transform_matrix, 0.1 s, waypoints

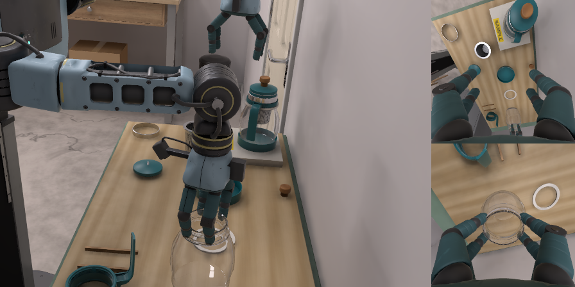R 616 -273 1013, 0 0 -100, 0 100 0, 48, tips 19 -31 130, 19 33 131, -19 34 131, -19 -32 131. L 530 160 1173, 0 0 -100, 100 3 0, 85, tips 19 50 131, 19 -50 131, -19 -50 131, -19 51 131. Base. Camera 791 -871 1474, -24 86 -46, 95 31 7
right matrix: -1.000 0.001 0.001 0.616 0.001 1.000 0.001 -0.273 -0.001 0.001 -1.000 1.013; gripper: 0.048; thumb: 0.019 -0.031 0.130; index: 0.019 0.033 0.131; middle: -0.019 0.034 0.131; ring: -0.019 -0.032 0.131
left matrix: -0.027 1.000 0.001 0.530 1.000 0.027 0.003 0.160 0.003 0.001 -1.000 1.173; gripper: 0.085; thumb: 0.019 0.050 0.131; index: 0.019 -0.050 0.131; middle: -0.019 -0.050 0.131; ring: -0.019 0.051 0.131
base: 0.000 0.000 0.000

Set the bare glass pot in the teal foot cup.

right matrix: -1.000 0.001 0.000 0.604 0.001 1.000 0.000 -0.206 0.000 0.000 -1.000 1.035; gripper: 0.033; thumb: 0.018 0.007 0.113; index: 0.019 -0.024 0.095; middle: -0.019 -0.023 0.094; ring: -0.019 0.023 0.095
left matrix: -0.027 1.000 0.001 0.529 1.000 0.027 0.002 0.160 0.002 0.001 -1.000 1.173; thumb: 0.019 0.051 0.130; index: 0.019 -0.051 0.131; middle: -0.019 -0.051 0.131
